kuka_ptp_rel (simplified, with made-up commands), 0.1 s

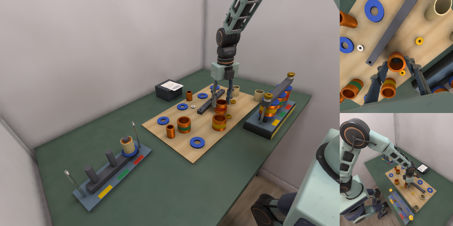R joints 19 36 -8 105 7 40 -1, 468 -210 866, 0 0 -100, -50 -86 0, 57. Torso joints 349. Base. Camera 130 384 1276, 64 -52 -57, -68 -73 -9

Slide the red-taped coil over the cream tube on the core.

PTP_REL {A1 -0.38, A2 -1.50, A3 -0.26, A4 -0.07, A5 -0.28, A6 1.56, A7 0.37}
GRIP(49.8)
